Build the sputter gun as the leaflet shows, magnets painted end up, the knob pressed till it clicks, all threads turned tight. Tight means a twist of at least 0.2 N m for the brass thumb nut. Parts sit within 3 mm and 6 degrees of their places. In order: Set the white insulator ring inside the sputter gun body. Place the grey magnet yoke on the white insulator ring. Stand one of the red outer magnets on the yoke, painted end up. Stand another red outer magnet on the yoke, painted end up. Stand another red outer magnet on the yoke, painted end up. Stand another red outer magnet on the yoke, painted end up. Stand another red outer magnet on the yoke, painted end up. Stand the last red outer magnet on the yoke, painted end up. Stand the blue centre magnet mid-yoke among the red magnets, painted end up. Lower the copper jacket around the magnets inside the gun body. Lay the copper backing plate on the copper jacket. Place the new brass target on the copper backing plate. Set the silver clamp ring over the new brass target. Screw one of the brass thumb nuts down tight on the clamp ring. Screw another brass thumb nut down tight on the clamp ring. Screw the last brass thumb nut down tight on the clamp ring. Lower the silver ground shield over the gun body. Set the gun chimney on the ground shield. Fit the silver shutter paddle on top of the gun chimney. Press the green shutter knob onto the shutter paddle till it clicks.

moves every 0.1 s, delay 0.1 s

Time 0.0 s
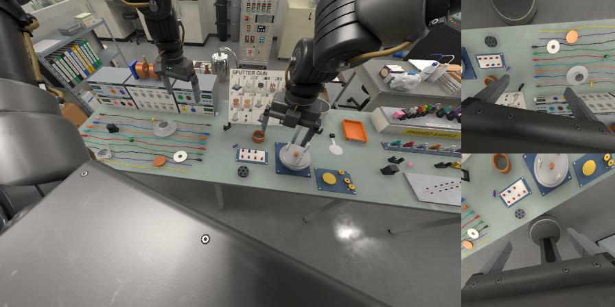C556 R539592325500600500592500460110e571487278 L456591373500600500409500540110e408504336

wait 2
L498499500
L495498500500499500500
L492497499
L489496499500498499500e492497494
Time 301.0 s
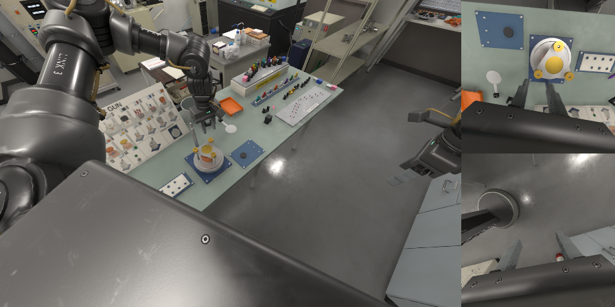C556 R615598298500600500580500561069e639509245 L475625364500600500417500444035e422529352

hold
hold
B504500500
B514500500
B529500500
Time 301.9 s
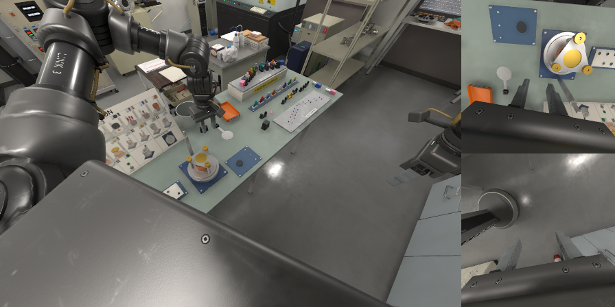C556 R615597298500600501580499561069e641510249 L476625365501600500417501444035e424529355

B546500501
B534500501
B520500501
hold
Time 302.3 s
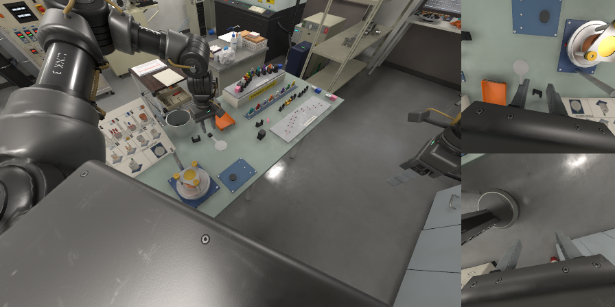C557 R614598297500600500580500561069e639509245 L475626364500600499417500444035e422529351

hold
hold
hold
hold
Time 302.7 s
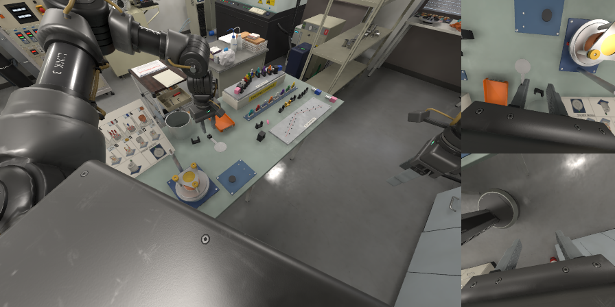C556 R615597298500600500580500561069e640509245 L475625365500600500417500444035e422529352

hold
hold
hold
hold
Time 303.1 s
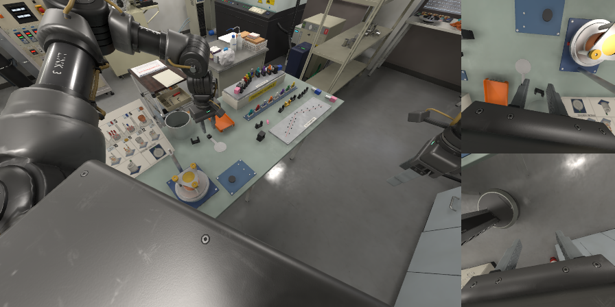C556 R615598298500600500580500561069e639509244 L475625364500600500417500444035e422529351

L493502504500494500493
L486507511500486500500
L476512519500477500500
L468515524500470500500
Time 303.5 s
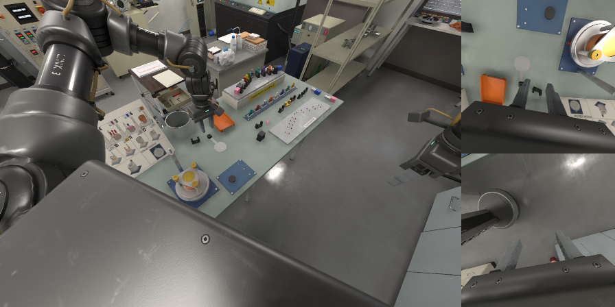C556 R615598298500600500580500561069e639509245 L473626367500600500422500437028e420530352

L462517527500464500500
L459519529500461500500
L459519530501461500500
L459519531501460500500
